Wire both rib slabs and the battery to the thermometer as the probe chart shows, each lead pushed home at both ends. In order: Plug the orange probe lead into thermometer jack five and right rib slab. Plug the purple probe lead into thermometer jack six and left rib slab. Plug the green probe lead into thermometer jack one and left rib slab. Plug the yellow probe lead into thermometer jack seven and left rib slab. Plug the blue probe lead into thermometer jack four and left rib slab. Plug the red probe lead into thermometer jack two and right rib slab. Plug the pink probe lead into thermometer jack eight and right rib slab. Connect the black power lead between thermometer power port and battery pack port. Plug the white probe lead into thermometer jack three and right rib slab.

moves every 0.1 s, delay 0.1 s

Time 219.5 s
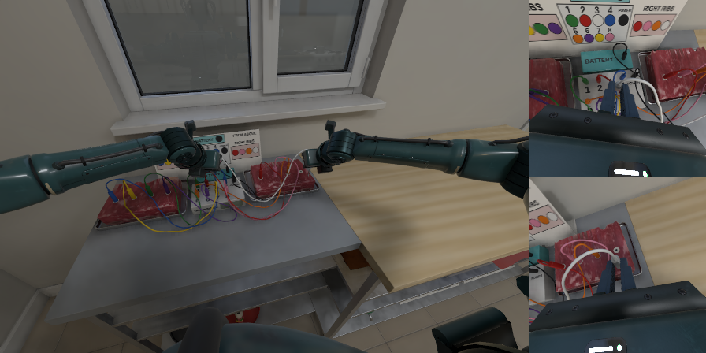C538 R537592396489571569599500516011e601539312 L455591384507576565600500490011e404539291 E486539

R492508529 L496528517
R495507519 L498527509
R497505511 L499524504
R499502505 L500517501
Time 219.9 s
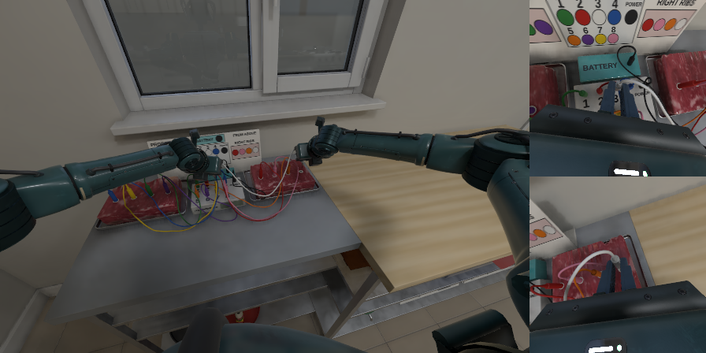C538 R534595405489571569599500516011e594541316 L453602389507576565599500490011e409545292 E486539

R500501501 L500511500
L500505500
hold
hold
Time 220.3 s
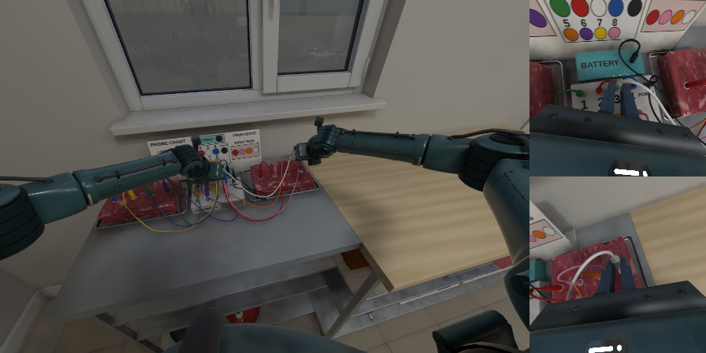C538 R534595405489571569599500516011e594541316 L453605389506576565599500490011e409547292 E486539

L500501500
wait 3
R500503499 L500503500
R500505498 L500506499
R500506499 L500508499
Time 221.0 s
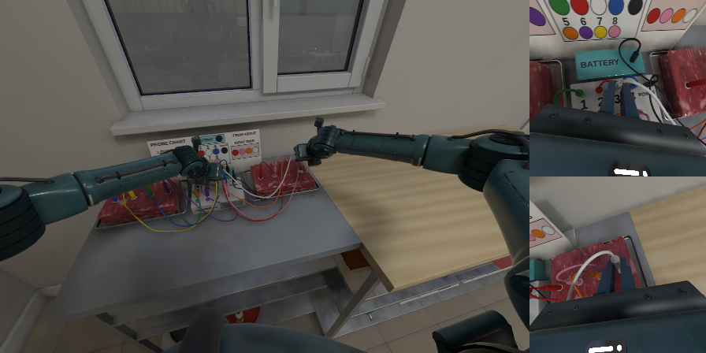C538 R534596405489571569599500516011e594541316 L453606389506576565599500490011e409547292 E486539

R500506500 L500507500
R500506500
R500505500
R500503500
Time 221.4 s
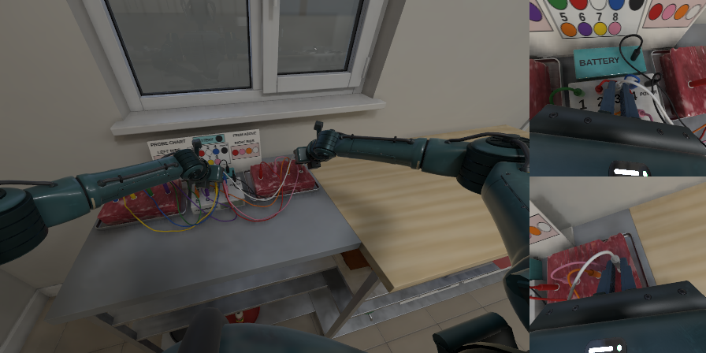C538 R534599405489571570599500516011e594542316 L453608389506576565600500490011e410548292 E486539

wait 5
R501501500
hold
hold
R501506500 L500509500
R501512500e498501501 L500516500
